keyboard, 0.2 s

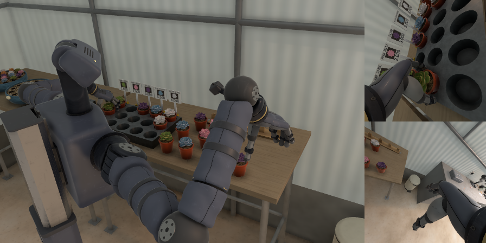R 183 486 702, 0 100 0, 80 0 59, 96, tips 15 -12 123, 21 106 124, 4 106 125, -13 107 122, -28 104 102. L -456 808 1616, -4 96 27, -99 0 -14, 82, tips 15 2 124, 24 -96 126, 6 -96 125, -10 -42 59, -22 -41 54. Base. Camera 875, -3 49 87, 100 6 0

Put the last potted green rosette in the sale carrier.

L> r4 ring 0 -1 1 little 0 0 1
